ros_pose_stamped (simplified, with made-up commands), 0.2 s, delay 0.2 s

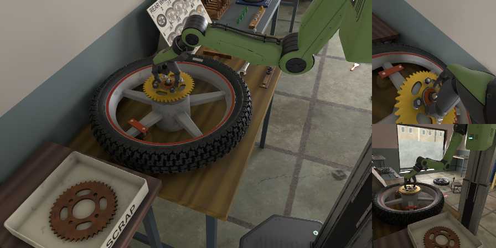R 551 -250 176, -1 -3 -100, 97 -23 0, 31, tips 15 15 124, 15 79 126, 6 43 74, -10 40 66. Base. Camera 287 535 777, 19 -69 -70, -98 -21 -6
pose: {position: {x: 0.5508, y: -0.2495, z: 0.1762}, orientation: {x: 0.785, y: 0.619, z: -0.013, w: 0.011}}
gripper: {position: 0.0308}
thumb: {thumb_x: 0.0147, thumb_y: 0.0153, thumb_z: 0.1245}
index: {index_x: 0.0152, index_y: 0.0790, index_z: 0.1256}
middle: {middle_x: 0.0061, middle_y: 0.0432, middle_z: 0.0740}
ring: {ring_x: -0.0100, ring_y: 0.0400, ring_z: 0.0660}
base: {forward: 0.0000, left: 0.0000, turn_left: 0.000}

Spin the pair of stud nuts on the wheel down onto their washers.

pose: {position: {x: 0.5528, y: -0.2437, z: 0.1762}, orientation: {x: 0.785, y: 0.619, z: -0.010, w: 0.006}}
gripper: {position: 0.0311}
thumb: {thumb_x: 0.0150, thumb_y: 0.0146, thumb_z: 0.1245}
index: {index_x: 0.0149, index_y: 0.0794, index_z: 0.1257}
middle: {middle_x: 0.0061, middle_y: 0.0432, middle_z: 0.0741}
ring: {ring_x: -0.0099, ring_y: 0.0398, ring_z: 0.0656}
base: {forward: 0.0001, left: 0.0000, turn_left: 0.000}
